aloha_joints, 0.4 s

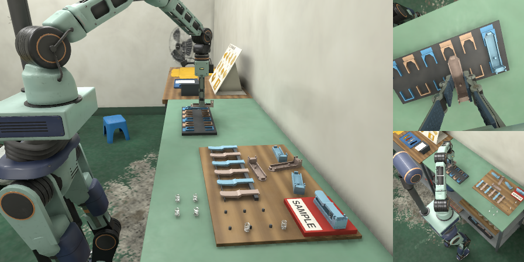R joints -45 57 -1 67 1 56 48, 484 435 84, 0 -1 -100, 8 100 -1, 25. Torso joints 439. Base. Camera 394 -793 435, 5 93 -38, 100 -5 0
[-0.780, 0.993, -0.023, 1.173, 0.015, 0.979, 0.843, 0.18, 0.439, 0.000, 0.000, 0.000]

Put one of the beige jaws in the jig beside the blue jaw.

[-0.845, 1.085, -0.004, 1.056, 0.001, 0.999, 0.850, 0.00, 0.439, 0.000, 0.000, 0.000]
